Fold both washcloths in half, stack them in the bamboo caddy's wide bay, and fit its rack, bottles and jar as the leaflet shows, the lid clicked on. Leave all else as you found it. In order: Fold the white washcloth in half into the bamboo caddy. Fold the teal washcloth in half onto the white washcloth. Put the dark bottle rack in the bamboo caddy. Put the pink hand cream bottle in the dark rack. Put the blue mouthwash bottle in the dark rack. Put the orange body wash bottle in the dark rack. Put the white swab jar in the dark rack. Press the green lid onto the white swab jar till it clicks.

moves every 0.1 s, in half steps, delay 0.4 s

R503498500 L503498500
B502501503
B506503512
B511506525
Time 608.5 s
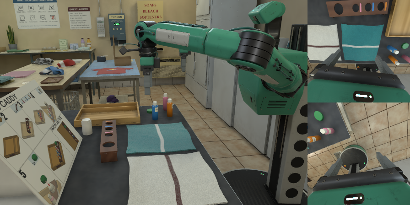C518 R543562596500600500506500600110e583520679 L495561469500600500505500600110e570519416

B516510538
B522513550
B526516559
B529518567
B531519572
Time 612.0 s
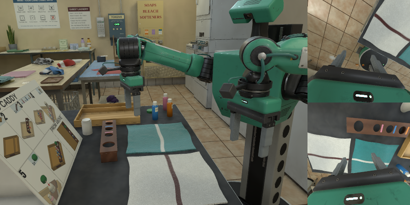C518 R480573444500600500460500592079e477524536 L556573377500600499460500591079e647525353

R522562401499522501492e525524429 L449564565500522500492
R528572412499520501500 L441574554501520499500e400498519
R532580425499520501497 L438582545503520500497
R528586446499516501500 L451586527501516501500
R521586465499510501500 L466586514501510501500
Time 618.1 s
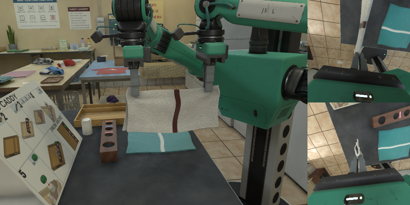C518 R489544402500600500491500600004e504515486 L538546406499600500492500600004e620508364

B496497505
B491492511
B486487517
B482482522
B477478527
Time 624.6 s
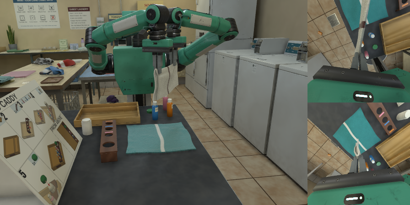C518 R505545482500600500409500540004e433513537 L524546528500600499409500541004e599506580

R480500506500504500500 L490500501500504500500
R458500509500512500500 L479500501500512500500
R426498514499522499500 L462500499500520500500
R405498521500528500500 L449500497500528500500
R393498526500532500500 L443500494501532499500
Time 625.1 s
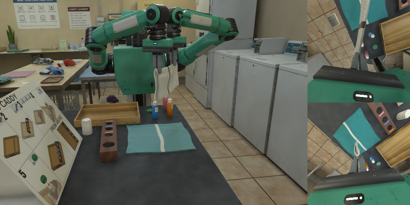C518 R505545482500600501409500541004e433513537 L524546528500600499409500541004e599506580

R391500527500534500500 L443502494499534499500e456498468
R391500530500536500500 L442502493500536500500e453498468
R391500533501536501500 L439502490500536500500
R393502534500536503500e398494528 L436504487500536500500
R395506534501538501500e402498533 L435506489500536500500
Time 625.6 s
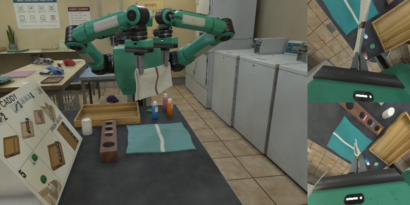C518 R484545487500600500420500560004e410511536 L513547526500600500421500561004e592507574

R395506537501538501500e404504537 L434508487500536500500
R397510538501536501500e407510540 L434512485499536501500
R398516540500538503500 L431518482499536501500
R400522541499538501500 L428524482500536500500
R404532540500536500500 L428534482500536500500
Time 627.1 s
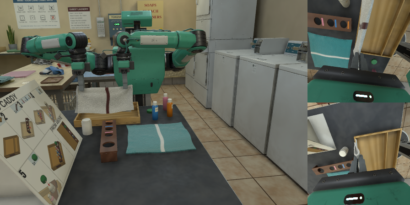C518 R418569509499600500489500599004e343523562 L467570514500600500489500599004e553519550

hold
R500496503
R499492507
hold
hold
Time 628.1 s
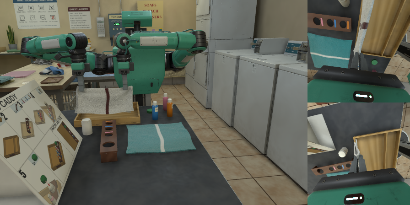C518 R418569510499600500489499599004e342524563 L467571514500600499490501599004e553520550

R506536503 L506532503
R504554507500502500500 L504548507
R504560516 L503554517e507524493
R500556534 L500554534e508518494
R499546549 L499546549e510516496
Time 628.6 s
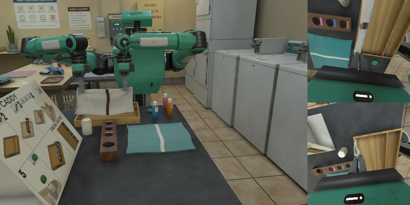C518 R418571510499600500489499599004e342524562 L467573514500600499489501599004e553520550

R497542559 L497542559e508514497
R496540561 L496542561e506514497
R494540559 L497542557e501514496
R496542558 L496544555
R496546555 L496546552
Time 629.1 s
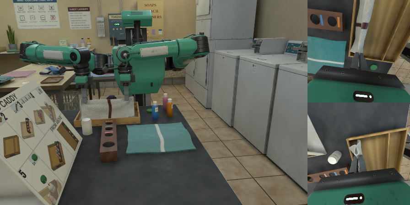C518 R418586517500600500489500599004e339530564 L467587522500600499490501599004e556525548

R496546550500502500500 L497548548
R497540542 L499542541
R499532535e489510511 L499534535
R500528528500500500500 L500528528
R499520521 L500522523
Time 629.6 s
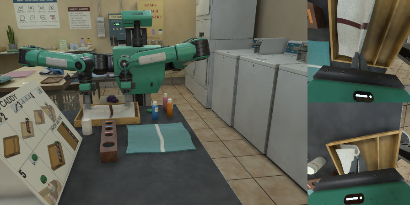C518 R417598532500600500489500599004e333536569 L466599536500600499490501599004e556529547

R500512514 L500512514
hold
hold
hold
hold
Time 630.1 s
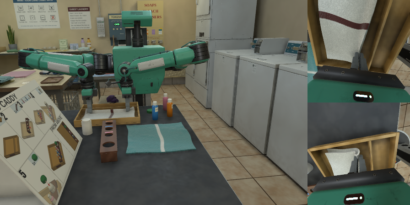C518 R416606539500600500489500599004e330539572 L465607544500600499490501599004e555533546

hold
L501496504
L500494506
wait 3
R500498503500500500522 L501498501500500500522
hold
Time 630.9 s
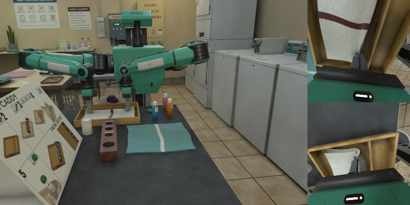C518 R416606539500600500489500599004e330539572 L465607544500600499490501599004e555533546

hold
hold
R501488501 L503488503
R501468501 L503468503e503480506
R510444493 L510444496e510470510
R524426479 L523426480e523468514
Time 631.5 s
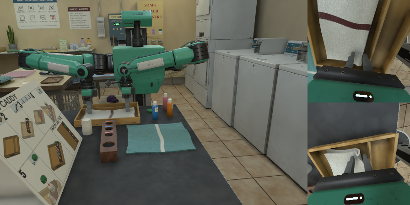C518 R416606539500600500489500599026e330540573 L465607544500600499490501599026e555533546

R541426459500500500504 L540426460500500500504e540472517
R556444443 L556442443e550482518
R566462433 L565460432500502500506
R571472426500502500503 L571472426
R571482426500502500506e576472435 L572480425
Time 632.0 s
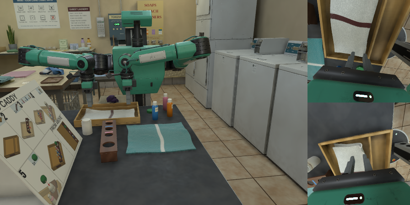C518 R419594536500600500489500599026e332535571 L468595541500600499490501599026e558527548

R572488428e578476439 L571486426500500500500
R572490428e582484440 L571490426500500500506
R572494425e582492443 L573494424
R572500425497500500505 L571498424
R572502425 L571500424e520512506
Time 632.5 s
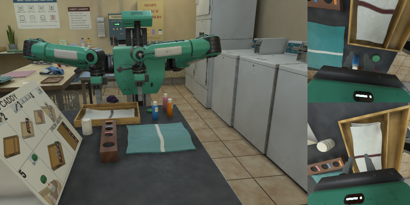C518 R436586517500600501490499600036e349526555 L485586522500600500491500600033e571526553

R571506426497500500503 L571504426499502501505e517516503
R571510426 L571508426e511518500
R571518426499502499503 L571518426499500499503
R566528428 L568524426499500499500
R562542432 L562538432
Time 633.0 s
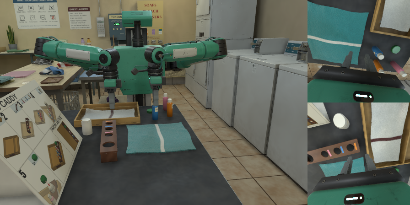C518 R455585497500600501490499600044e371524541 L504586502500600500491500600044e579529555

R558556439 L556554438
R544568453497500500503 L542566452497500500503e491536489
R525572472 L527570470
R508564489 L510562487
R500548497 L503546497
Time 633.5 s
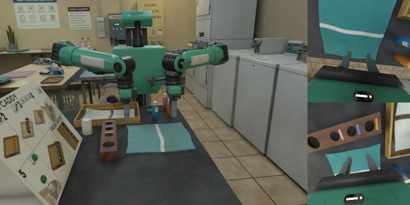C518 R473593478500600501491499600047e394529531 L522593483500600500492500600047e582536554

R499530501e511514494 L499528501500500500500
hold
hold
R499498501500500500500 L500498503
R499500501
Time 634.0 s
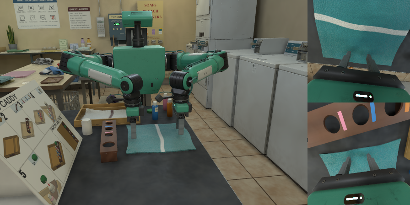C518 R479608473500600500491500600050e404539527 L528609477500600499492501600050e581544553

R500504503 L500502503
R503510506 L501510504
R503510506 L503512503
R501508504 L501508501
L499504501
L499504501
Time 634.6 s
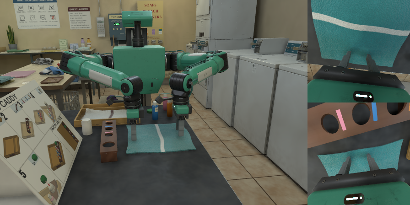C518 R479610473500600500491500600050e404539527 L527610477500600499492501600050e581545553

L501504501
hold
hold
R501504504
L500502503
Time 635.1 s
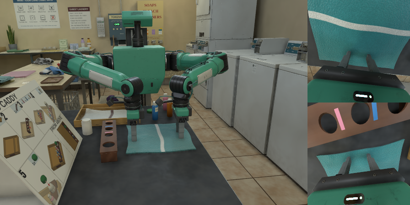C518 R479611473500600500491500600050e404540527 L528612477500600499492501600050e581547552

L500504503
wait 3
R503504506501500499490 L501504501500500500490
R504504504500500500490 L504504501500500500490
R504504504500500500490 L506504503500500500490
R506504503500500500490 L506504503500500500490
R504504501501500499490 L506504503501500499490
R506504503501500499490 L507504501501500499490
R504504504500500500490 L507504501500500500490
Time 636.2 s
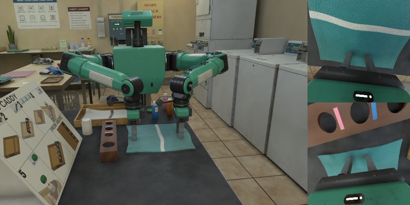C518 R479611473500600500492500600041e404540527 L528613477500600499492501600041e582547553

R506504503500500500490 L507504501500500500490
R504504501500500500493 L506504503501500499491
R503504503500500500494 L503504503501500499494
L503504503500500500495
hold
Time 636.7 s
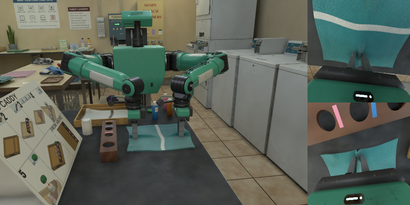C518 R480611473500600500492500600013e405540527 L528613477499600499492501600018e582547553

hold
R501504501501500499490
hold
hold
R501482501 L503482503
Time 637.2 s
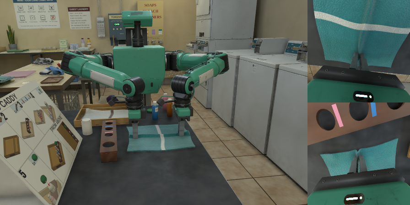C518 R480611473499600500492500600006e405540527 L529612477499600499492501600007e582547553

R501456501 L503456503
R501424501 L503424503
R497402503 L499402504e490452501
R494392506 L494392508e487448501
R490392513 L490392516500500497490e487450504
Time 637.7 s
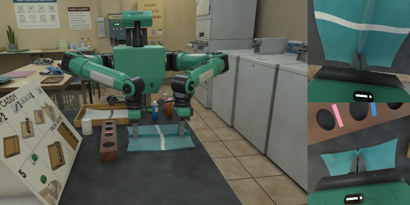C518 R480610473500600501492499600004e405539527 L529611477499600499492501600005e583547553

R482398527 L482400530e492454508
R472406542500498500500 L470406547e497456511
R460416559 L463416562e503458514
R455426568 L456426569501498501500e503462514
R448438572 L449440574e499466513
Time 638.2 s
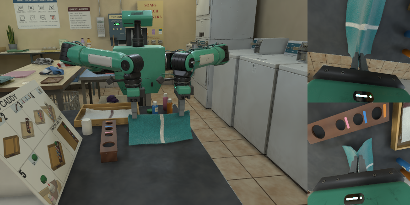C518 R480586474500600500492500600004e404528530 L529588478500600499492501600005e582535555

R441450574 L442450575
R428464569 L428466572501498499500
R415478562501498501500e414492538 L415480565
R404496551e411502541 L405498552
R400508541e410514543 L400506544
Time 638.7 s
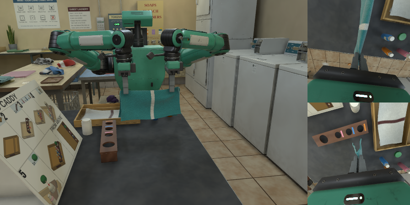C518 R470565489500600499491501600004e389516537 L518567493500600499491501600004e583523559

R397520533e411528541 L397518536
R398526526503498500500e415534543 L401524528501498501500
R401530520e422536544 L404532523
R408530516e432536543 L410532517500498500500
R429524511 L429526511
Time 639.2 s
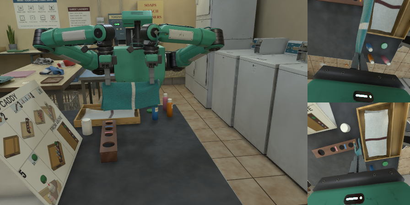C518 R447561504500600500490500600004e365515548 L496563508500600499490501600004e574518557

R453518507 L455518509
R480508506 L482510504
hold
R501498501 L501498501
R501498501
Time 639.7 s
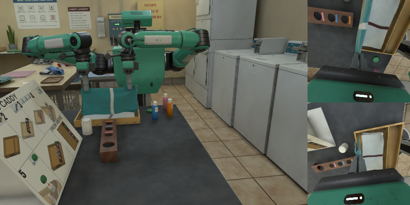C518 R422568508501600501489499599004e345523559 L471570513501600500489500599004e556519551

hold
hold
hold
hold
hold
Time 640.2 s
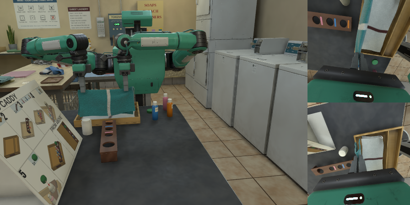C518 R420570508500600501489499599004e343525561 L468572514500600500489500599004e553520550

hold
hold
R501514504 L503514506
R500532508 L503532508
R500546520 L501546518e503516494
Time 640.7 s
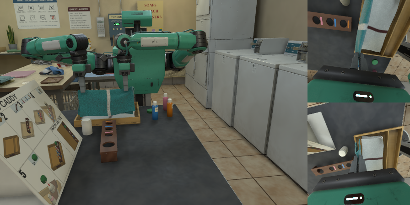C518 R419570508500600501489499599004e343525561 L468572514500600500489500599004e553520550

R500548531 L500550531
R497544545 L497546545
R497538554e477516520 L496540552
R494534557e477514523 L497536554
R496534555e480514520 L497538554
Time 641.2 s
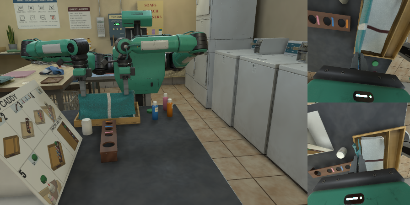C518 R419576510500600501489499599004e342527561 L468578515500600500489500599004e554522549

R496538552500498500500 L497540554
R496542550 L497542551
R497544548 L497544548
R497544545 L497544542e494514494
R497536537 L499538535
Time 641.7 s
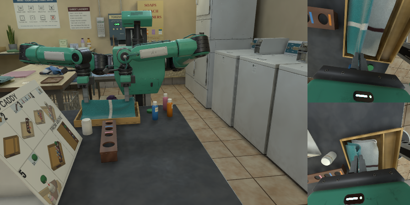C518 R418587523500600501489499599004e336532567 L467589528500600500489500599004e556525549

R499528530 L499530530
R500522525 L499524524
R500518520 L501518518
R499510513 L501510513
R500502506 L501502507
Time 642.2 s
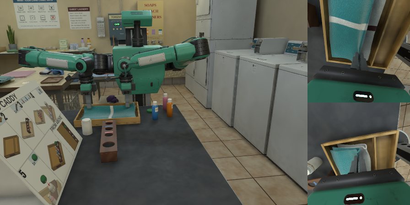C518 R417598534500600501489500599004e332537571 L465601539500600500489500599004e556529547

hold
hold
R501498501500500500522 L501498501500500500522
hold
hold
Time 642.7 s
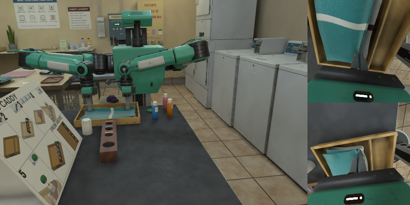C518 R416603538500600501489499599004e330539572 L465605543500600500489500599004e555531547

hold
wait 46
R501494501 L501496501
R501478501 L501480501
R503456500499500501503 L504460504
R510434487500492500500 L520438508
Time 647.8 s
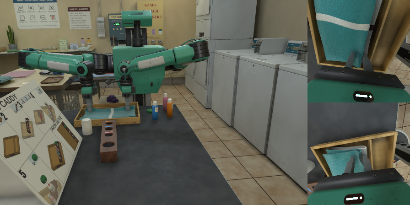C518 R416603538500600501489499599026e330539572 L465605543500600500489500599026e555531547

R517422469500480500506e523462480 L537428514e538460521
R530434445500464500500e538460462 L558430518
R541456425500452500507e549470445 L571438523
R547480414500444500500e558482436 L581446524
R548492409500442500506e562490435 L583450527
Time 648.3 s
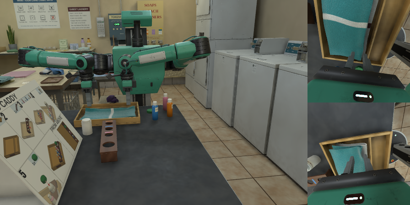C518 R417593536501600501485499599035e331537572 L467596544500600500489500599026e557527548

R548502409499440499500e564498436 L582456528
R548508409499440499507e564502439 L576462525
R547516408497442500500 L561472521
R548520409497442500507 L544482515
R547522411499442499500 L521490507
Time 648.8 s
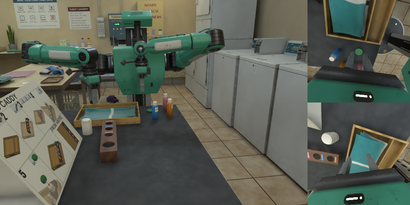C518 R428585515500600502442499581048e344530558 L487581550499600500489500599026e576519558

R544524411499442499506
R544526411499442499500e578522450 L500498503
R545528412497442500506e582518455
R545526415497446500500
R539524421497450500503
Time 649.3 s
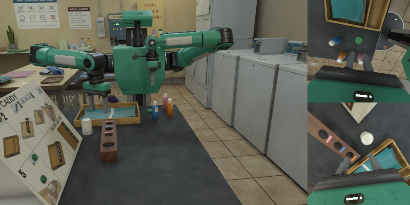C518 R441589490500600501408500540068e361532543 L498576553500600500489500599026e590518566

R531520438499458499500
R521512459499472499500
R510504479497486500500
hold
hold
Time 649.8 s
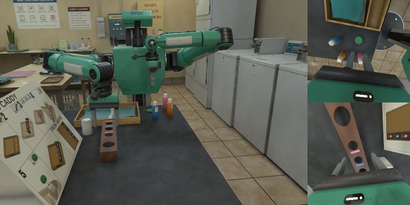C518 R452596468500600501400500492077e382537532 L498576553500600500489500599026e589517566

hold
hold
hold
hold
R499498501
hold
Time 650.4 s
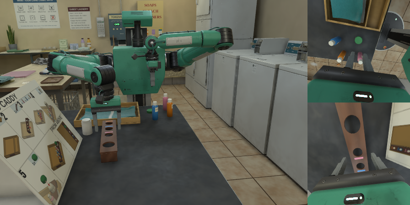C518 R454597464500600501402500483077e388540530 L498576554500600500489500599026e589517566

hold
hold
R503514503
R503530503
R504534501
R503524500500502500500
R501512501
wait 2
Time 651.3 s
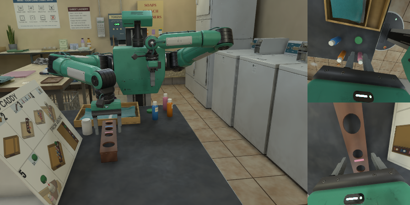C518 R454601464500600501402500483077e388541530 L498576553500600500489500599026e589517566

R500498503500500500460
R500498503500500500460
R500498503500500500460
R501498501500500500460
R501496501500500500490
R500496503500500500490
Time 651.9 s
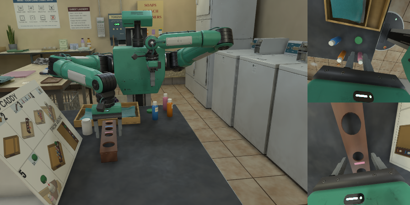C518 R455604464500600501401500484076e388543529 L498576554500600500489500599026e589517566

R500498503500500500490
hold
hold
hold
hold
R499474501
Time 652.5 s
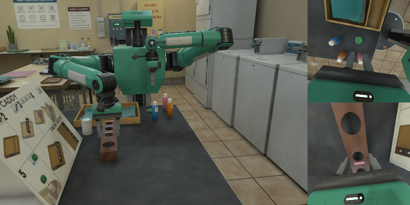C518 R455604464500600501401500484059e389543529 L498576554500600500489500599026e589517566

R499446501
R500416500
R501404501
R501416501
R500440503
R499470501
hold
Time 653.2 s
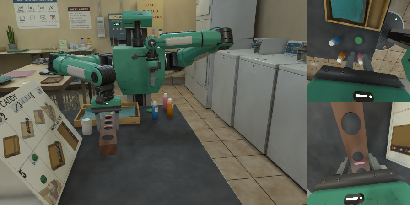C518 R455594463500600501401500484059e389539530 L498576553500600500489500599026e589517566

hold
R500498503 B499500500
B490502499
R500496503 B476505498
B462507496
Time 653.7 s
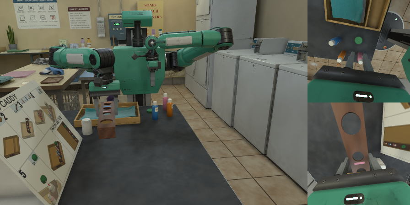C518 R455581463500600501401500484059e390533531 L498576553500600500489500599026e589517566

R501488510497500500500 B457508496
B460508496
R500502497 B472506498
hold
hold
